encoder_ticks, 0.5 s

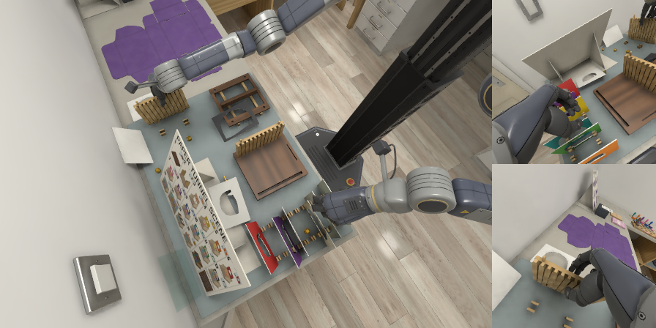R joints 12 61 -29 30 -13 -78 102, 697 -368 126, 25 0 -97, 0 -100 0, 30, tips 15 25 124, 24 69 125, 6 70 125, -10 40 66, -21 39 60. L joints 83 77 -104 125 56 -49 49, 409 202 203, -3 -26 -97, -99 12 0, 12, tips 15 -33 124, 23 -60 125, 6 -60 126, -10 -40 66, -21 -39 60. Torso joints 654. Base. Camera 640 211 813, -14 -30 -94, -89 46 -1
2188,2746,1713,2391,1901,1162,3206,30,15,25,124,24,69,125,6,70,125,-10,40,66,-21,39,60,2988,2923,870,3465,2683,1485,2601,12,15,-33,124,23,-60,125,6,-60,126,-10,-40,66,-21,-39,60,654,0,0,2048

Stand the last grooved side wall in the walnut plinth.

2184,2746,1713,2378,1899,1172,3211,12,15,36,124,24,58,125,6,58,125,-10,40,66,-21,39,59,2989,2923,870,3465,2683,1485,2601,12,15,-33,124,23,-61,126,6,-60,126,-10,-40,66,-21,-39,59,654,0,0,2048
